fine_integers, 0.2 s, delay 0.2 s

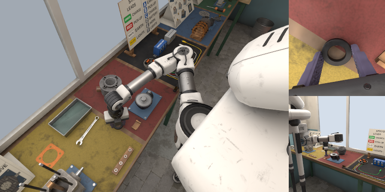R 563 76 15, 1 1 -100, -52 -86 -1, 50. Base. Camera 234 284 808, 37 -45 -81, -73 -68 5
56310,7579,1468,-30204,8392,-68,5038,0,0,0

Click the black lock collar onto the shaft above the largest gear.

56319,7380,2168,-30200,8395,-72,4038,0,-12,0
